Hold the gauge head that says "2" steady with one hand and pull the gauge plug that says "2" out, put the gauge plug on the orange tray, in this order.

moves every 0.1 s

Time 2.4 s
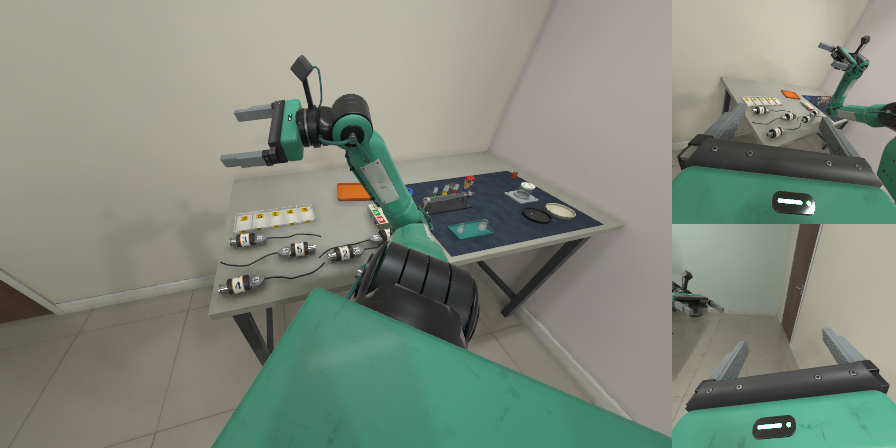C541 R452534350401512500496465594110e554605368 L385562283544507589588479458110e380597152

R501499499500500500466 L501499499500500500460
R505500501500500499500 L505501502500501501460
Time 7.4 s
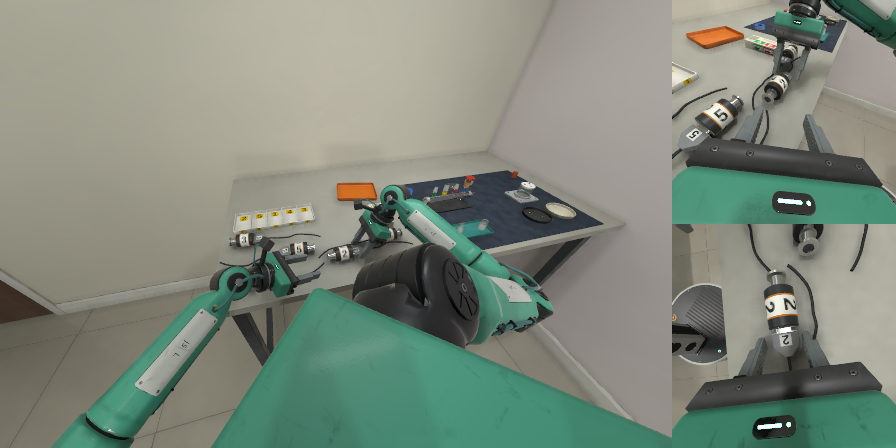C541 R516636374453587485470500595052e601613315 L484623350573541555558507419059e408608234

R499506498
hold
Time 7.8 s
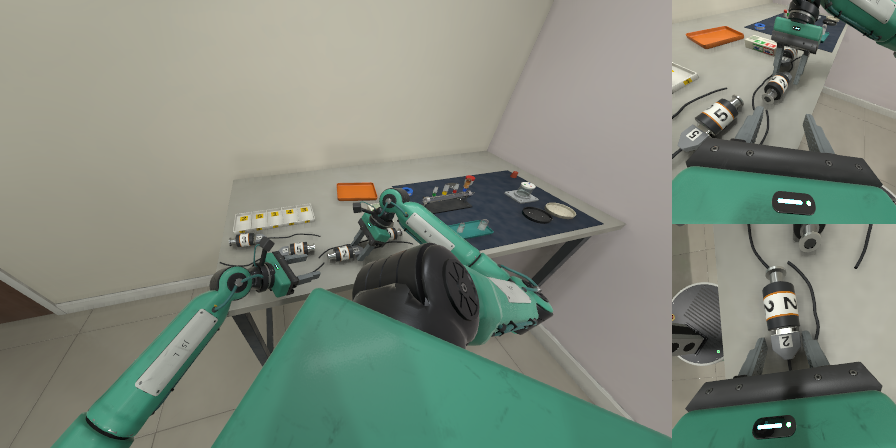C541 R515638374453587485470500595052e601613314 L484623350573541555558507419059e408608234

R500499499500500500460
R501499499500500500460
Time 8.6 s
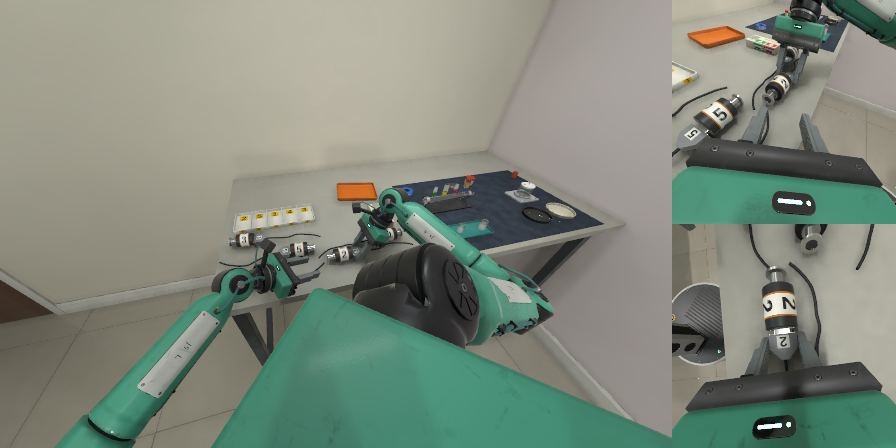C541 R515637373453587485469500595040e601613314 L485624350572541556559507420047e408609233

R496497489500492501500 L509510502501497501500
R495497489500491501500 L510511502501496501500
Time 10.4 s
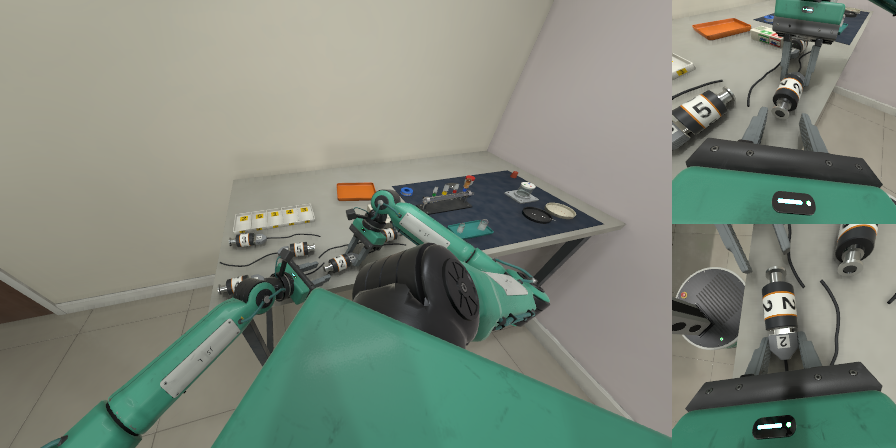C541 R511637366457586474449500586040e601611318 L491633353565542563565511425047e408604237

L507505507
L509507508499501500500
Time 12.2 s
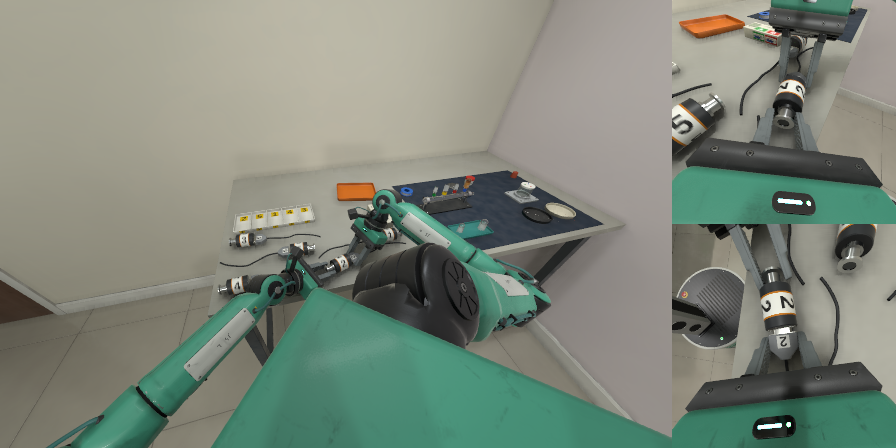C541 R513638367456586474448500586039e601611317 L497636358567542561563510423029e415605242

R510499505
R512499506
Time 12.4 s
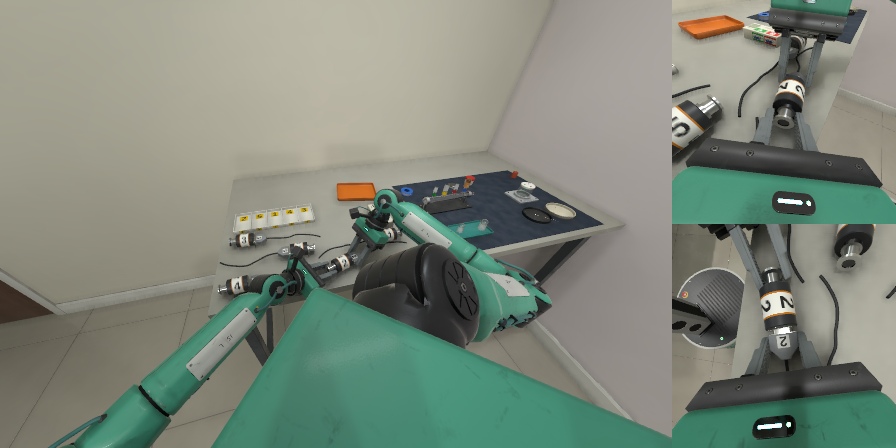C541 R513638368456586473448500586039e601611317 L498636358567542561563510423029e416605243

R513498506
R514498507
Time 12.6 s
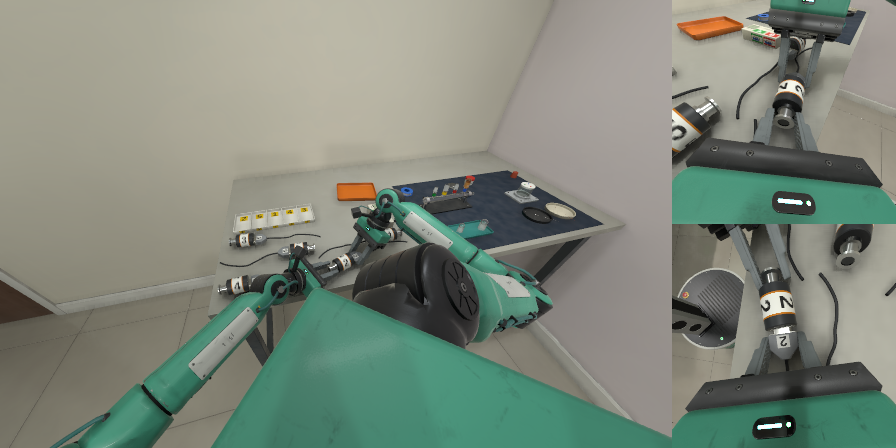C541 R514638368455585473448500586039e601611316 L499636358568541561563510423029e417606243

R514499507
R508498503
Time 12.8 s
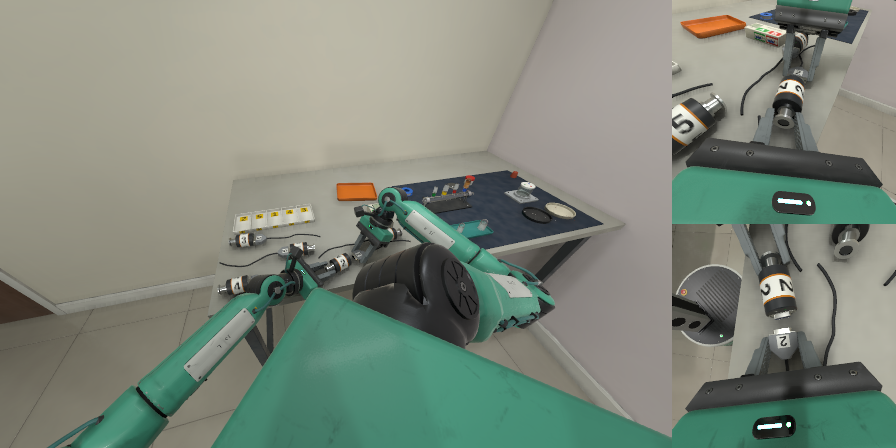C541 R518638370457586474449500586039e602611316 L496636358567542562564510424029e415605242

hold
hold
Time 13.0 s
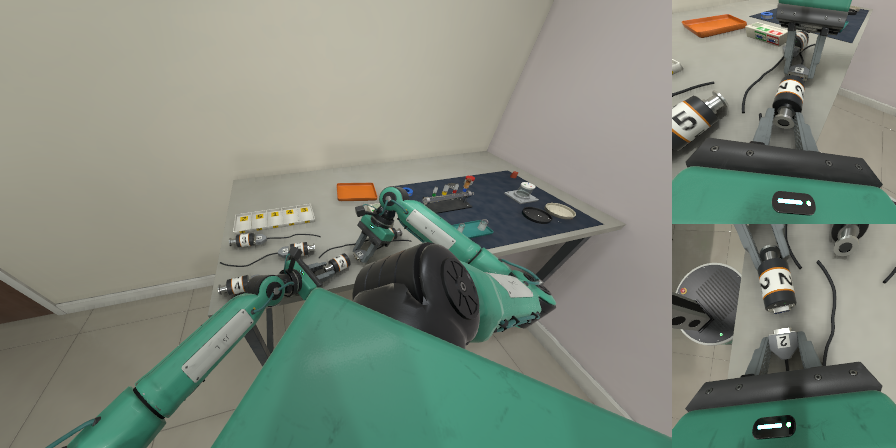C541 R518638370457586474449500586039e602610316 L496636357567542561564510424029e415605242

hold
Le499496503
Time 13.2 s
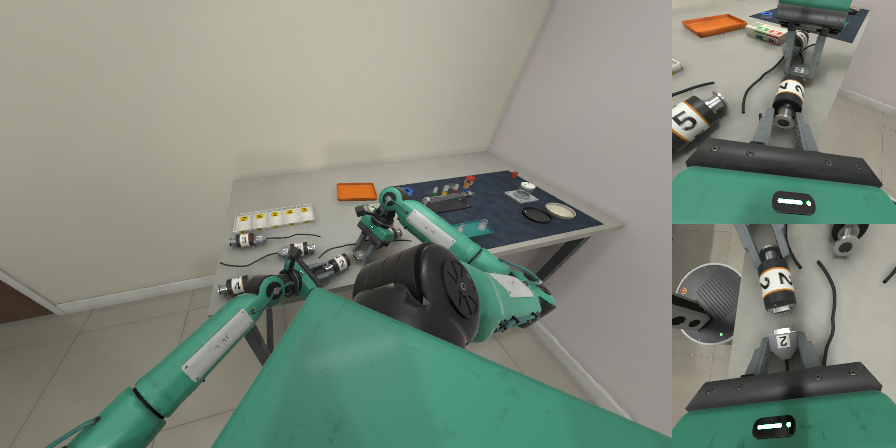C541 R518638370457586474449500586039e602610316 L495636357567542562564510424029e414605242

Le497489505
Le496485506
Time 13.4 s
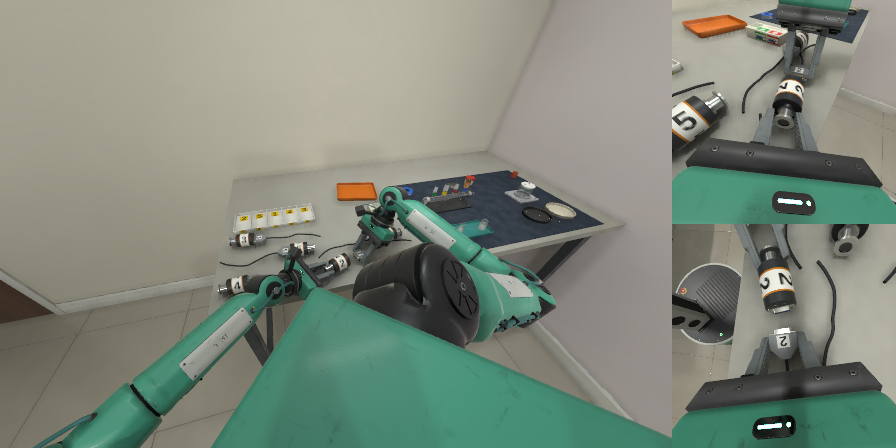C541 R518637370457586474449500586039e602610316 L496636357567542562564510424029e414603242

R500496499 L500499500e497485506
R501489498500502500500 L499498501500498500500e498489505
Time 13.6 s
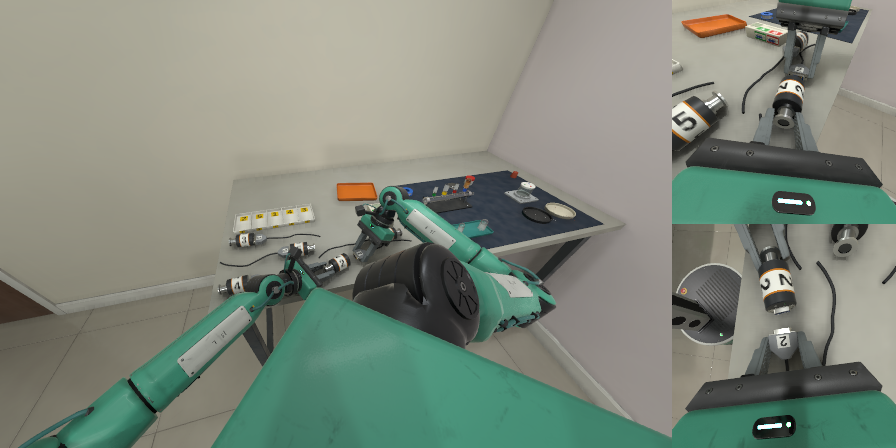C541 R518637370457586474449500586039e602610316 L495636358567542562564510424029e413600244

R501479497500504500500 L498498503500497500500e499492504
R501469496500506500500 L499498503501497500500e500493504
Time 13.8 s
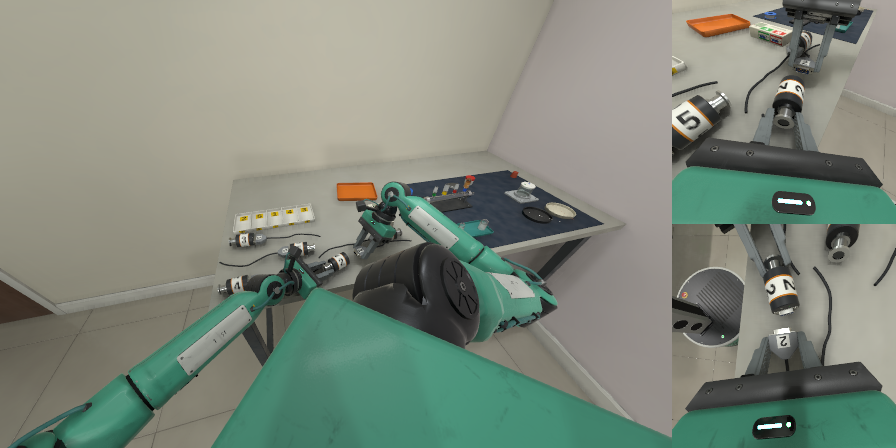C541 R518631370456586476452500588039e602610316 L495636359565542563566510426029e412597244

R500461497500507500500 L499498503501496500500e501493504
R500454500500509500500 L499498503500497500500e501493504
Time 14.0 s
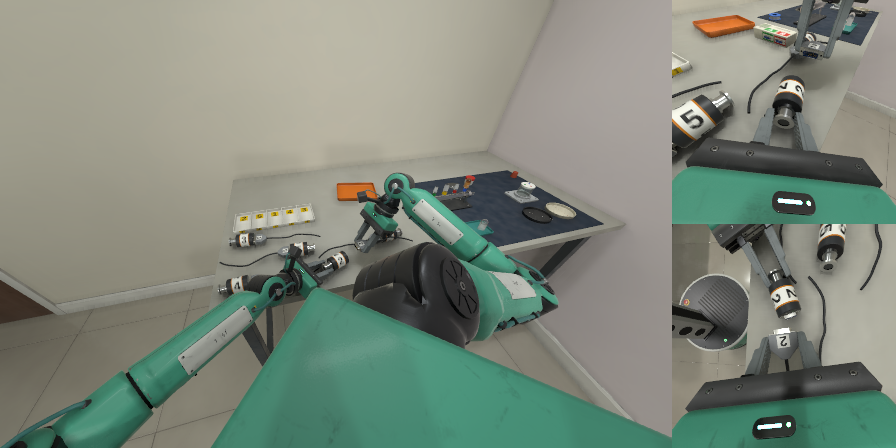C541 R518623370455587479458500591039e603609317 L495636359563542565568510428029e412596245

R501453508500510500500 L499498502500498500500e501495503
R501459523500511501500
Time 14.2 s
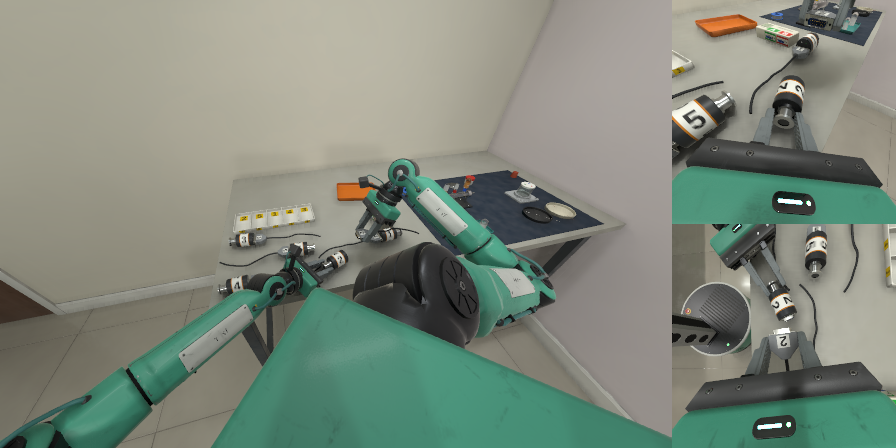C541 R519613373453587482465500594039e603606320 L494636360562542566569510428029e412594246

R500469537500511501500
R500484547500511500500
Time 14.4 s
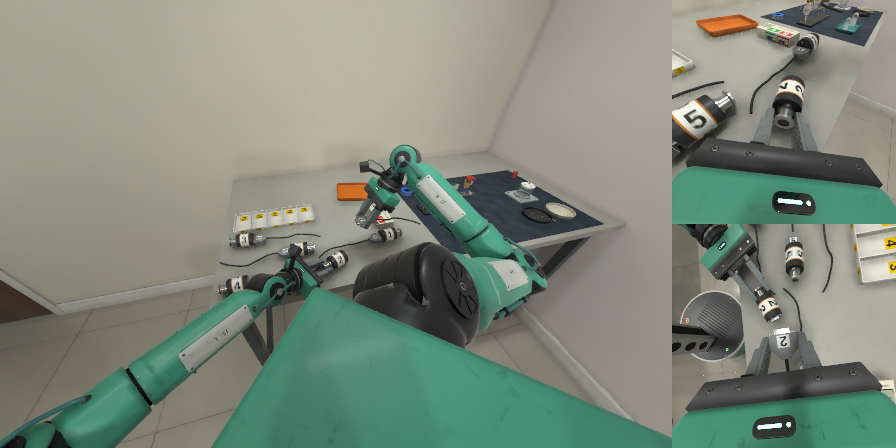C541 R519609379452586485471500596039e601604327 L494636360562542566569510428029e412594246

R500494551501511500500 L501498499500500500517
R500499553501511500500
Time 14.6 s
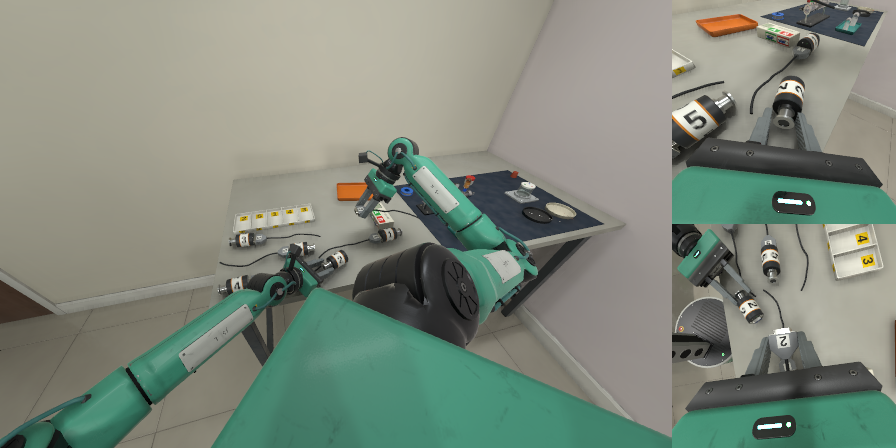C541 R518607393451586490480501598039e599601332 L494636360562543566569510428044e412594246

R500500553501511500500
R500500553501511500500e490484526
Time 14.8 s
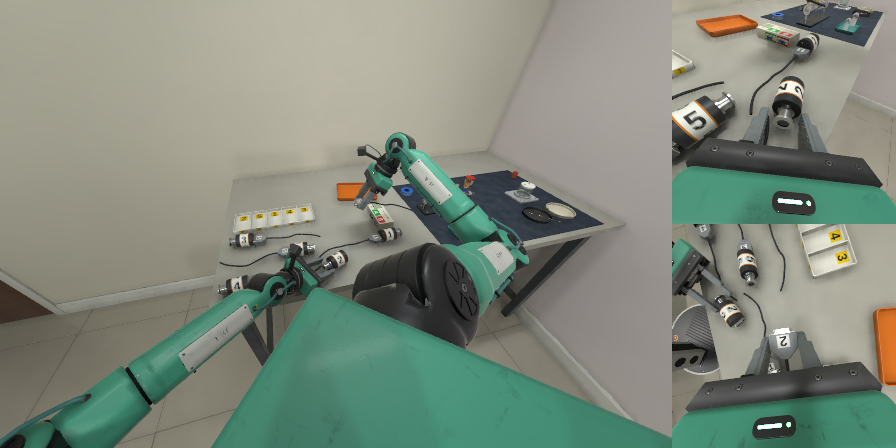C541 R518607405450586493488501599039e596599338 L494636360562543566569510428046e412593246

R501500553501511500500
R501500553501511499500 L500499498
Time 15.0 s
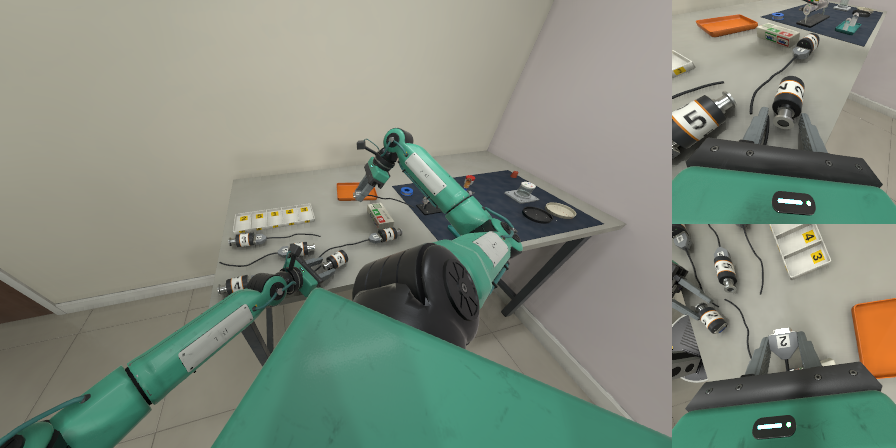C541 R518607416450586497496501600039e594595344 L494636360562542566569510428046e412593246

R501500553501511499500 L499498497
R501500553501512500500 L496495494
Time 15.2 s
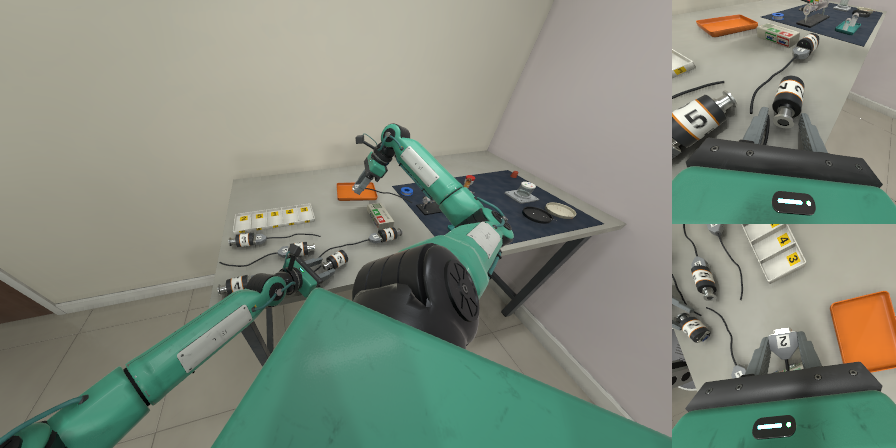C541 R518607428450587501504501600039e591591349 L494636359562542566569510428046e411593246

R501501552501512500500 L492491490
R500500553502511500500 L489487486
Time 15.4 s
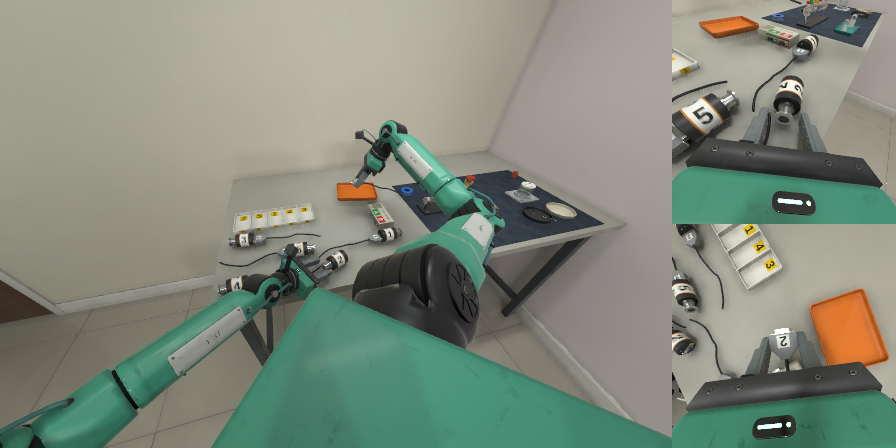C541 R518608439450586505512501599039e587588355 L492634357562542566569510428046e409591244

R501501553502511499500 L486482483
R501504552501511499500 L483476480
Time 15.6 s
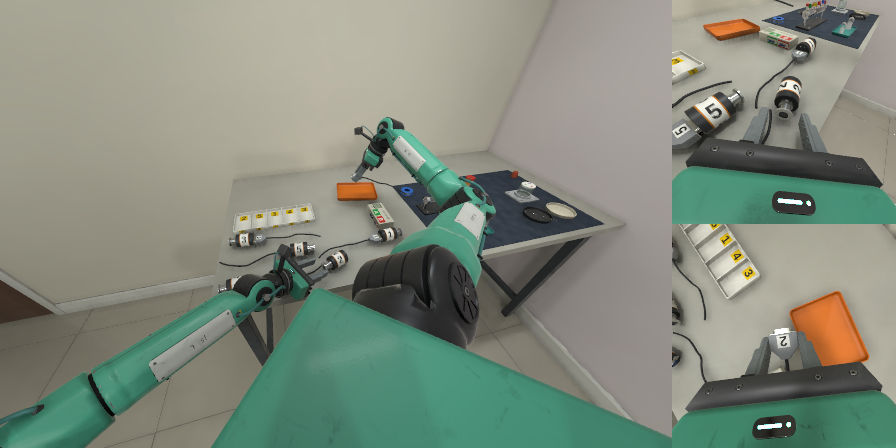C541 R518608451451587509520501598039e582583360 L488630354562542566569510428046e404587242

R501511548501511500500 L482470478501500500524
R501522542502511500500 L482465478
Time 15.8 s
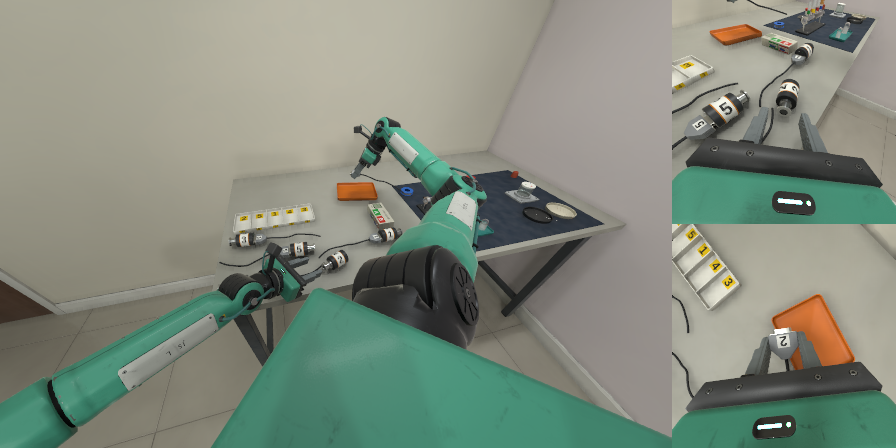C541 R518611461451586513528501596039e578578366 L484623349562542566569511429056e399581239

R503531532502510499500 L483462478
R503534520501509499500 L484463480
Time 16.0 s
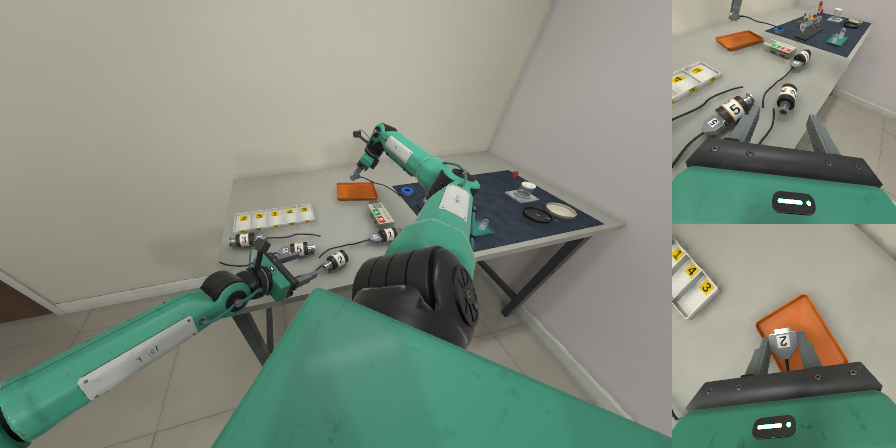C541 R518619467453587517534500594039e574574369 L480615345562542566569511429070e393574235

R503533511501506500500e492491506 L486466482
R502530505501503500500 L489471484
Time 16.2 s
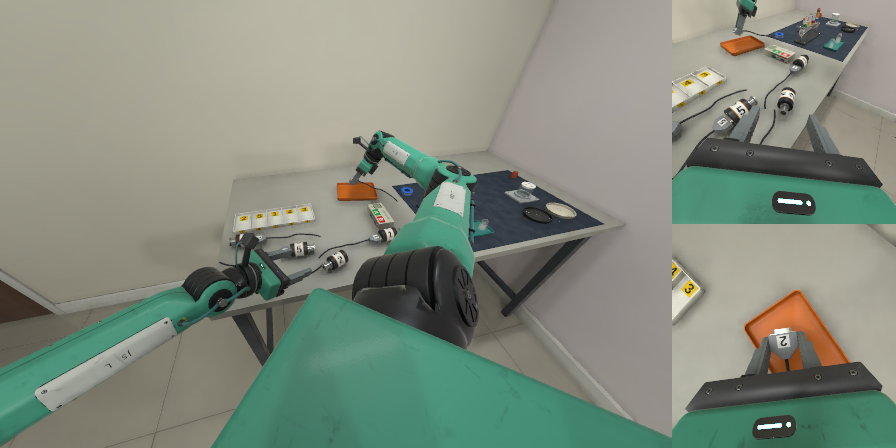C541 R518626470454587519538500593039e572573370 L477609342562542566569511429070e389569232

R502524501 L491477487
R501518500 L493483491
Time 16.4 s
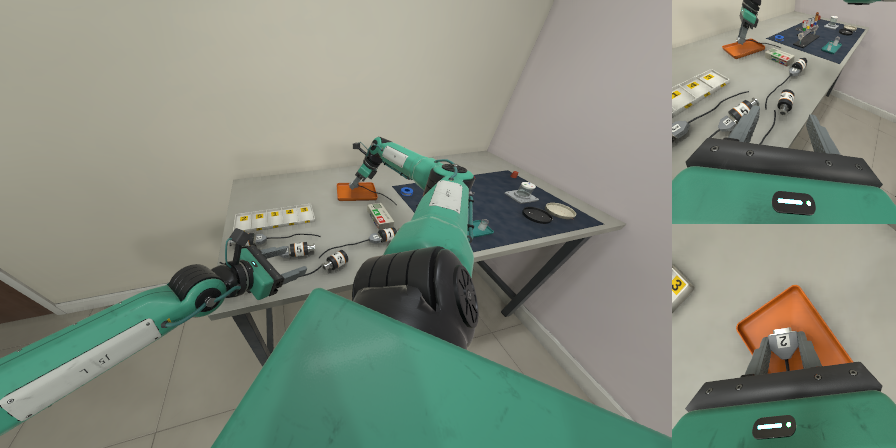C541 R518631470454587519538500592039e571572371 L475604339562542566569511429070e387566229

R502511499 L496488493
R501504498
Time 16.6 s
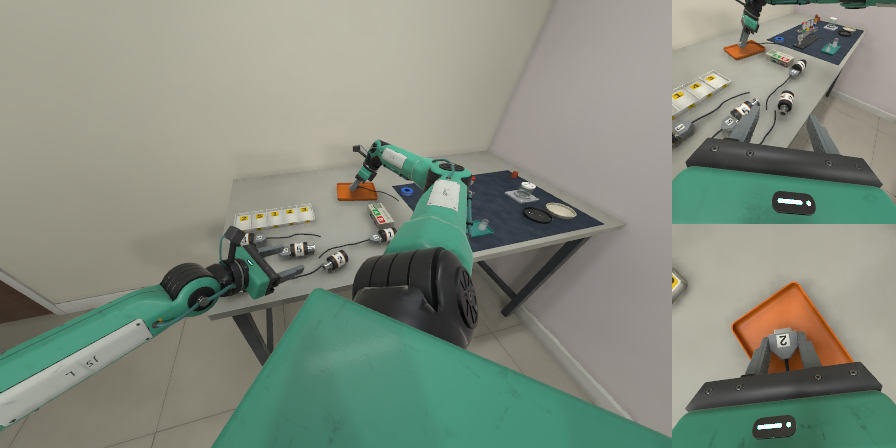C541 R518633471454587519538500592039e570571371 L474602338562542566569511429070e386565227

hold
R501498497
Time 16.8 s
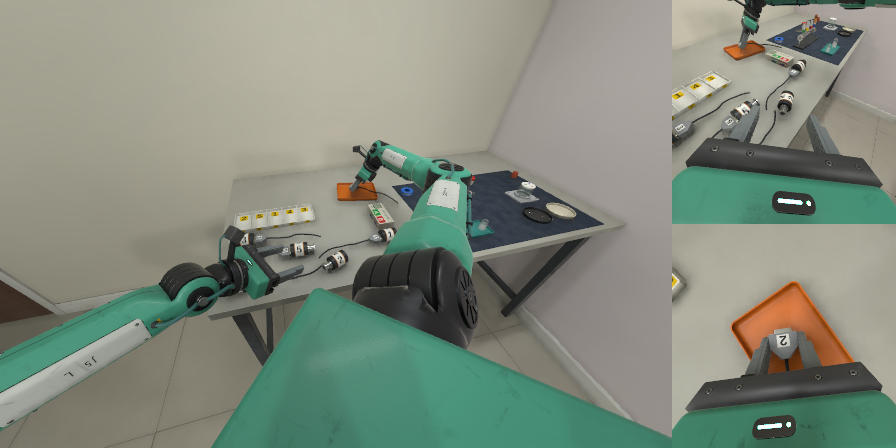C541 R518633471454587519538500592039e570572371 L474602338562542566569511428070e386565227

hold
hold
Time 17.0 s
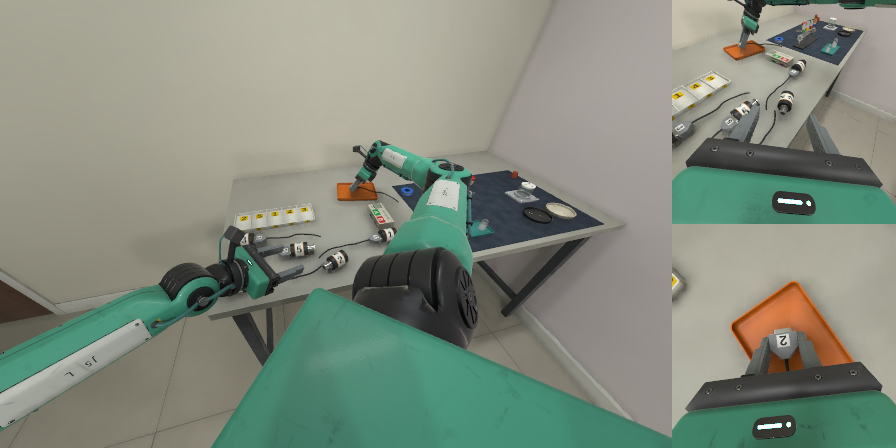C541 R518633471454587519538500592039e570571371 L474602338562542566569511428070e386565227

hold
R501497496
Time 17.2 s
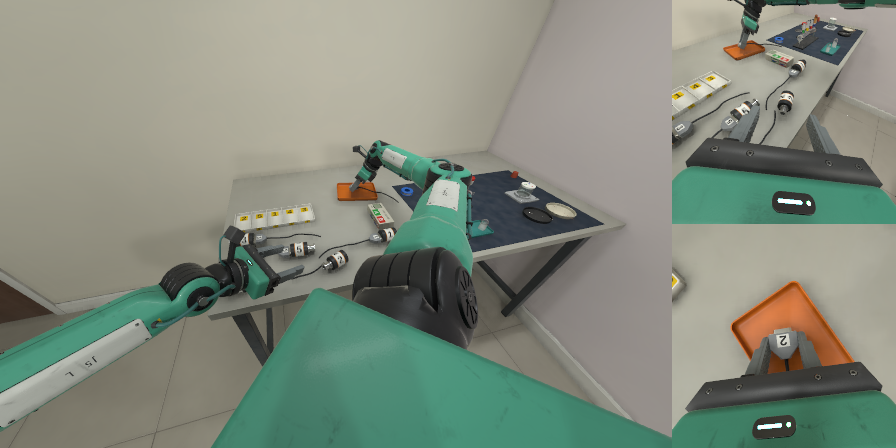C541 R518633471454587519538500592039e570571371 L474602338562542566569511428070e386565227

R501497495
hold
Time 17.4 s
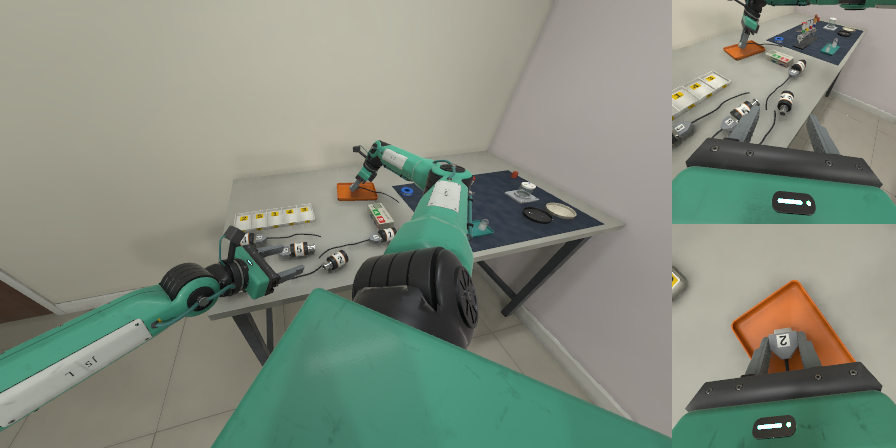C541 R519633470454587519538500592039e571572371 L474602338562542566569511428070e386565227

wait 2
R501499497
R501502497
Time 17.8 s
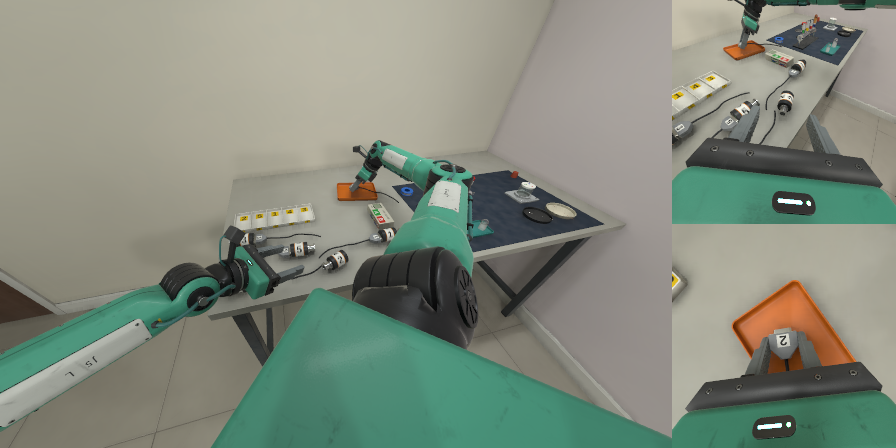C541 R519633470454587519538500592039e571572371 L474602338562542566569511428070e386565227

R501504497
R500503498
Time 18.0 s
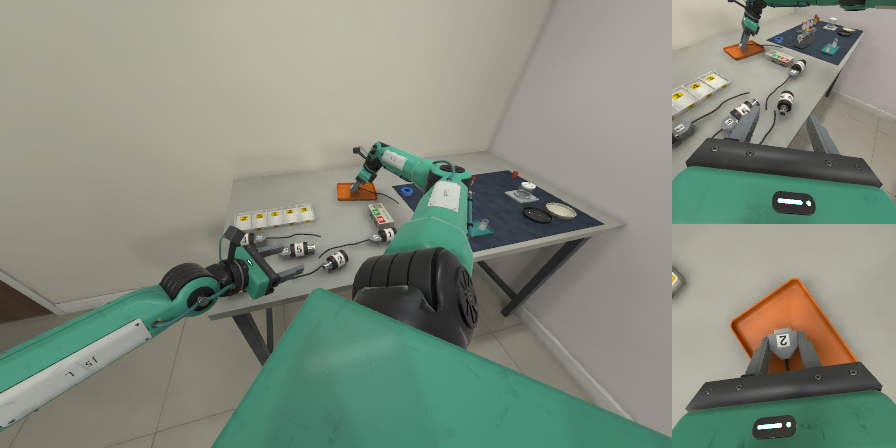C541 R519635470454587519538500592039e571572371 L474602338562542566569511428070e386565227

R500503498
R501503497
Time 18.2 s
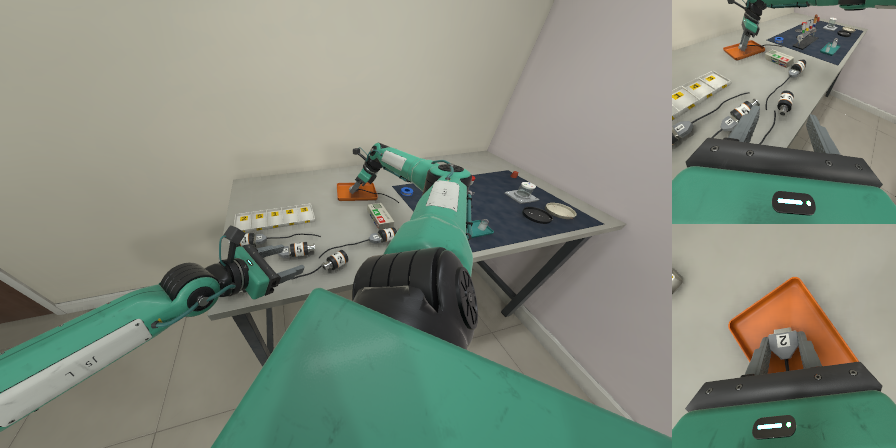C541 R518636470454587519538500592039e570572371 L474602338562542566569511428070e386565227

R501503497
R501503497
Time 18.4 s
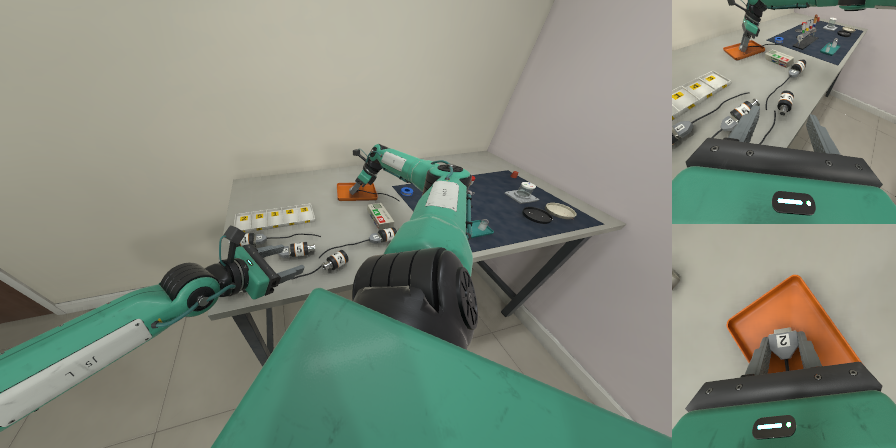C541 R519637470454587519538500592039e570572371 L474602338562542566569511428070e386565227

R501503497
R501504497
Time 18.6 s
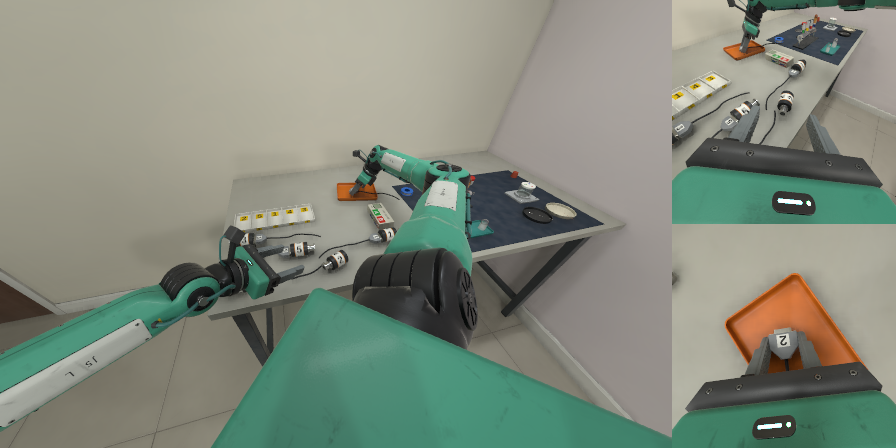C541 R519638470454587519538500592039e570572371 L474602338562542566569511428070e386565227

R501504497
R501498497
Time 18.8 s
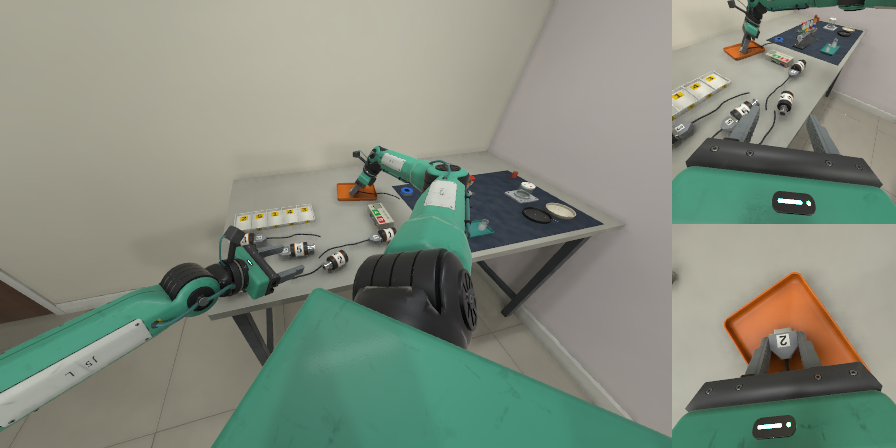C541 R518639471453586519538500592039e569572372 L474602339562542566569511428070e386565227

hold
hold
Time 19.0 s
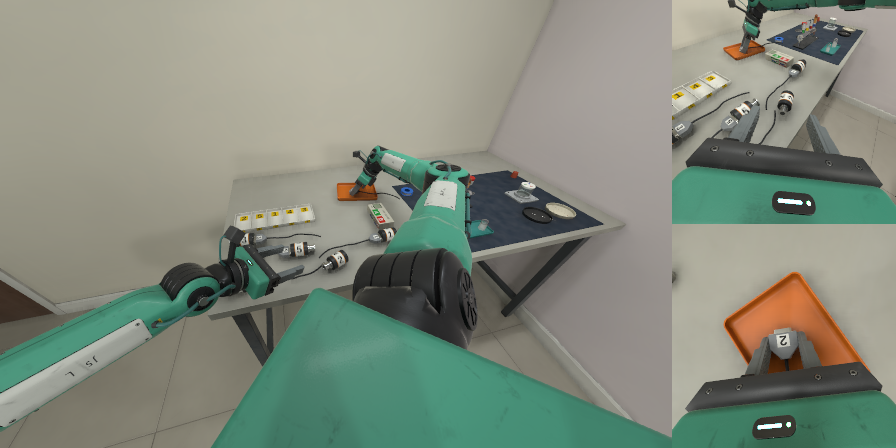C541 R519639470454587519538500592039e570572372 L474603338562542566569511428070e386565227

hold
hold
hold
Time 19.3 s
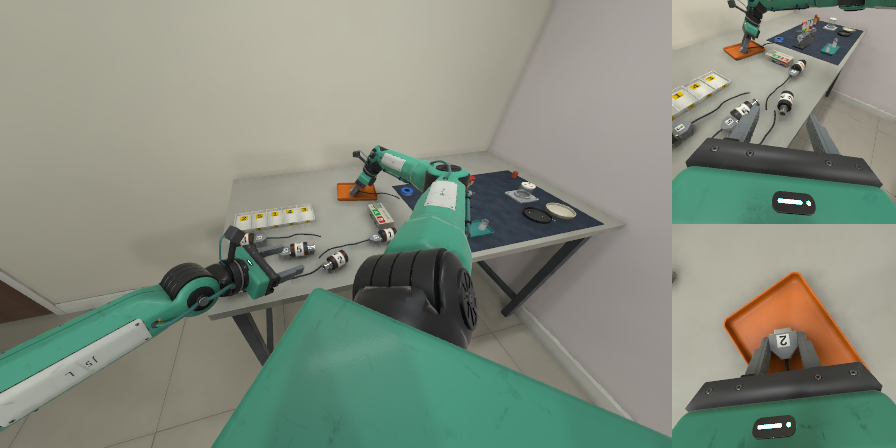C541 R519639470454587519538500592039e570572372 L474602338562542566569511428070e386565227

R500498497501500500515
R500497497
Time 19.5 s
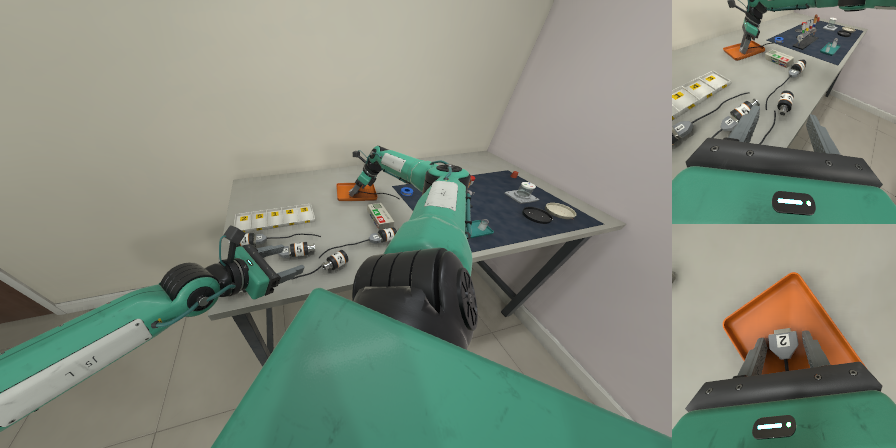C541 R519639470454587520538500592054e570572371 L474602338562542566569511428070e386565227

R501497497
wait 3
R501497497
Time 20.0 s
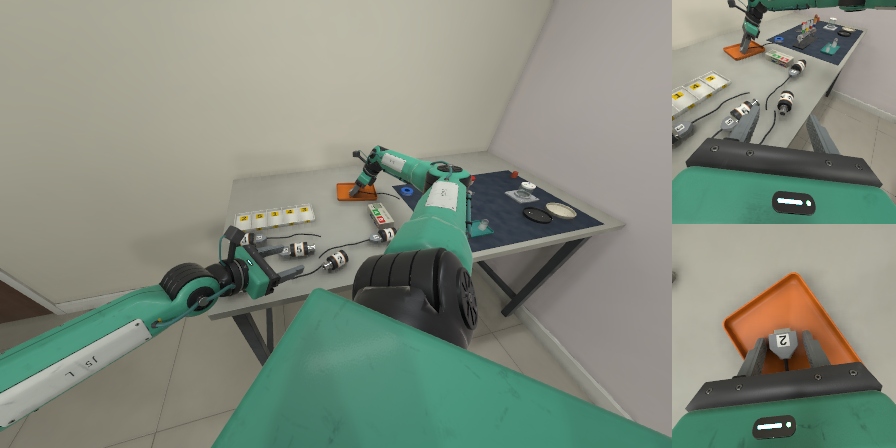C541 R519638470454587520538500592054e570573371 L474602338562542566569511428070e386565227

R502491497
R503483496
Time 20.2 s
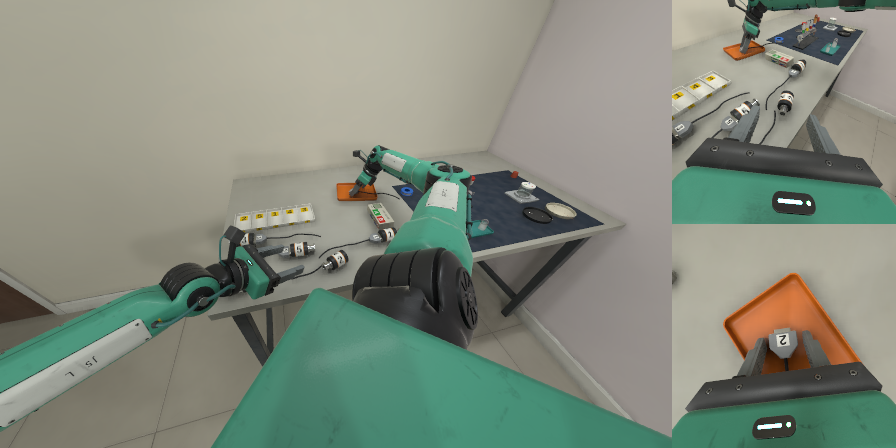C541 R519637470454587520538499592054e571573371 L474602338562542566569511428070e386565227

R506474494
R509467492499500500522
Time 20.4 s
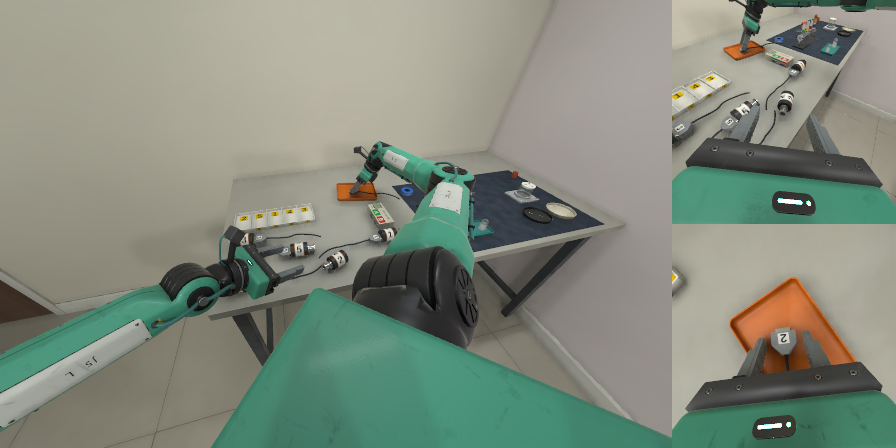C541 R520632470454587520538499592054e573573370 L474602338562542566569511428070e386565227

R514461491
R518459490
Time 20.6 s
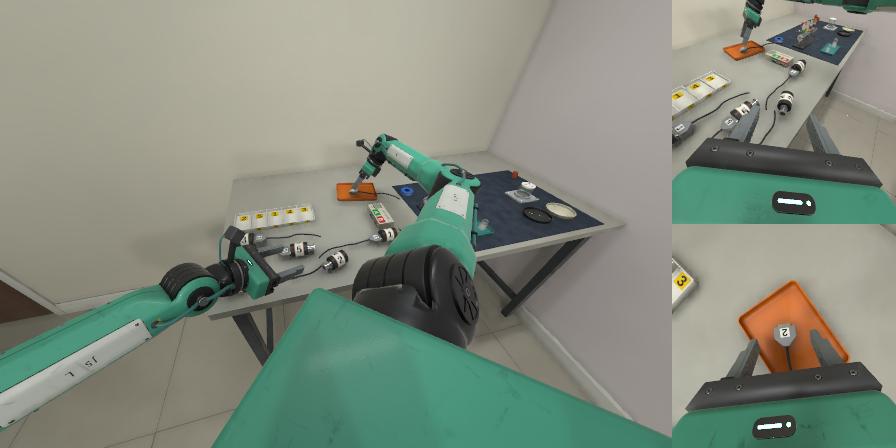C541 R523624468454587519538500592076e575574368 L474602338562542566569511428070e386565227

R519462490
R516467491
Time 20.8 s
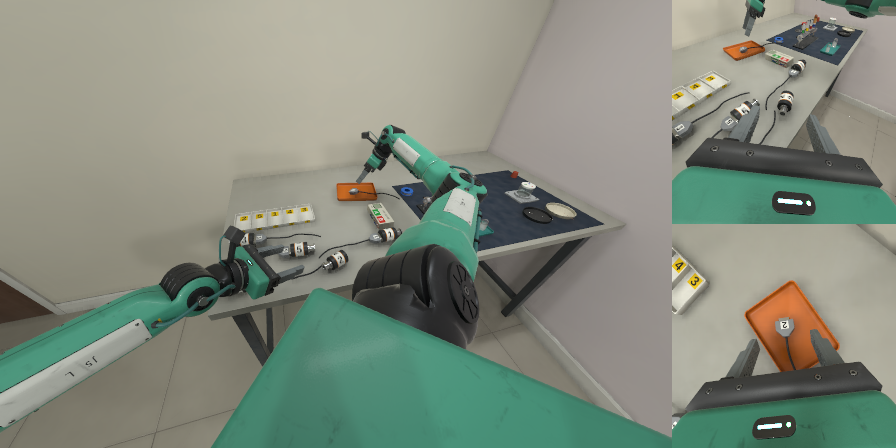C541 R527616467454587519539500592076e578576366 L474602338562542566569511428070e386565227

R511474493
R508481495
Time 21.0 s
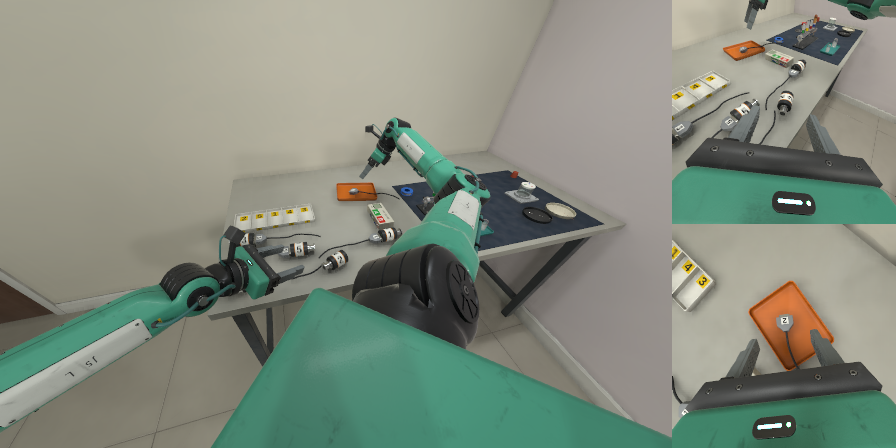C541 R530610465454587519538500592076e579576365 L474602338562542566569511428070e386565227

R504490497
R502496498
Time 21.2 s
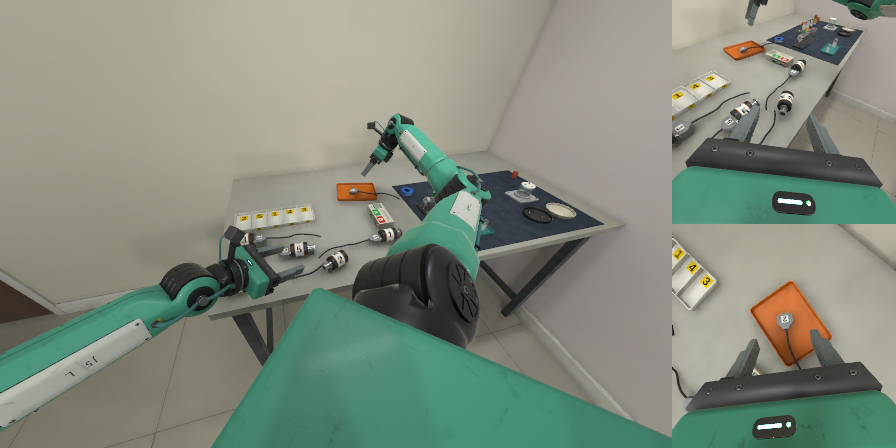C541 R531608465454587519538500592076e579576365 L474602338562542566569511428070e386565227

hold
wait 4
R499499499
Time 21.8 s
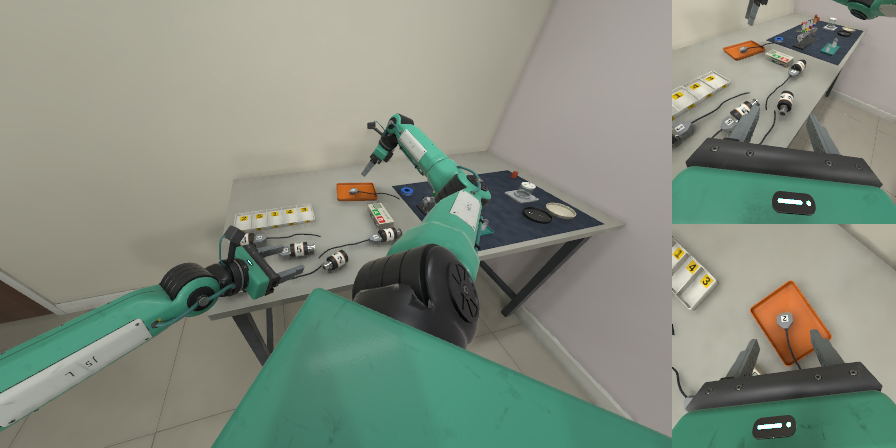C541 R531608465454587519538500592076e579576365 L474602338562542566569511428070e386565227

hold
hold
R501498499
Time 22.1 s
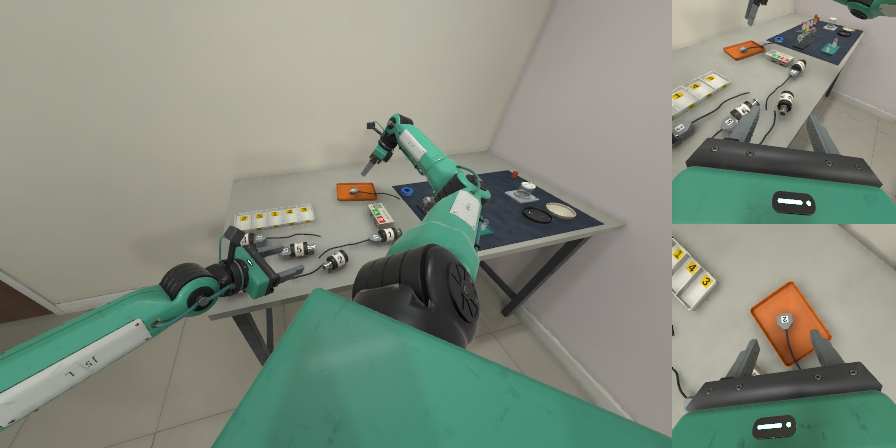C541 R530608465454587519538500592076e579576365 L474602338562542566569511428070e386565227

hold
hold
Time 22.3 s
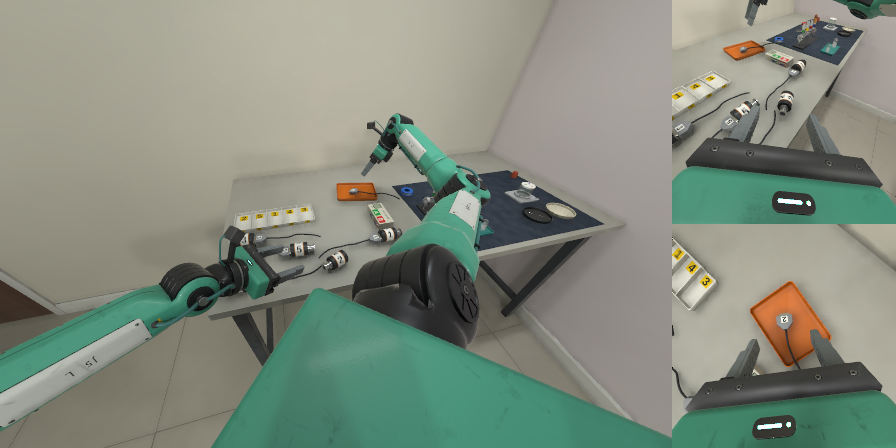C541 R531608465454587519538500592076e579576365 L474602338562542566569511428070e386565227

hold
hold
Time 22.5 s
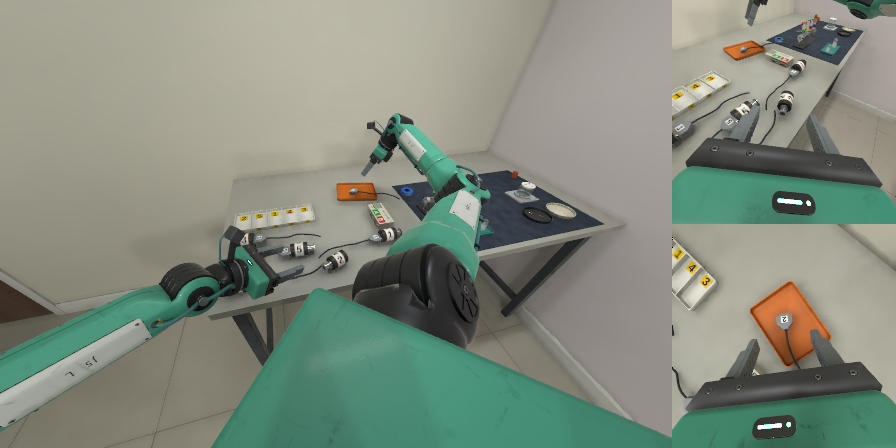C541 R531608465454587519538500592076e579576365 L474602338562542566569511428070e386565227

hold
hold
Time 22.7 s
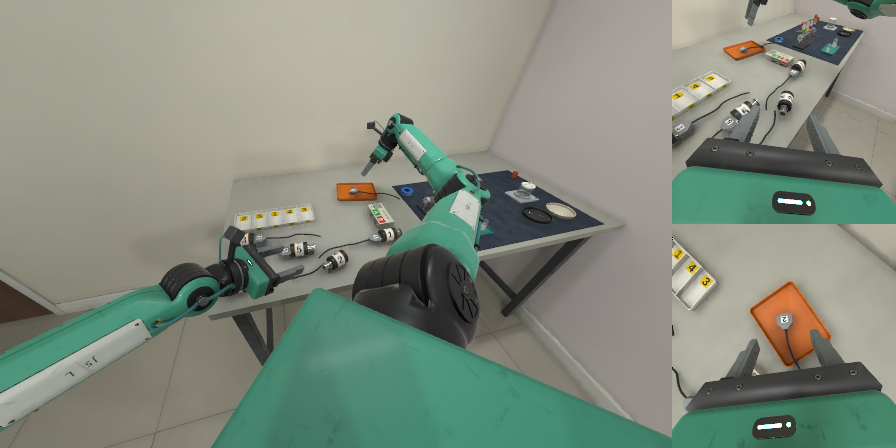C541 R531608465454587519538500592076e579576365 L474602338562542566569511428070e386565227

hold
hold
